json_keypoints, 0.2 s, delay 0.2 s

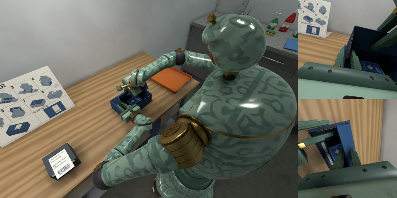R 529 89 959, 54 1 -84, 84 -1 54, 22. L 509 163 912, 99 -2 -13, -2 -100 -2, 20. Base. Camera 30 428 1551, 46 -49 -74, -72 -69 1
{"right": {"points": [464.3, 88.0, 1060.3, 511.6, 89.2, 948.1, 546.6, 88.7, 970.6]}, "left": {"points": [390.2, 165.1, 928.3, 508.7, 143.1, 911.9, 509.5, 183.3, 912.9]}, "base": [0.0, 0.0, 0.000]}

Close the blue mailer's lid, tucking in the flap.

{"right": {"points": [465.2, 87.8, 1060.1, 513.0, 88.7, 948.1, 547.4, 88.1, 970.3]}, "left": {"points": [371.7, 167.2, 930.6, 489.9, 143.3, 914.2, 491.4, 183.4, 915.7]}}
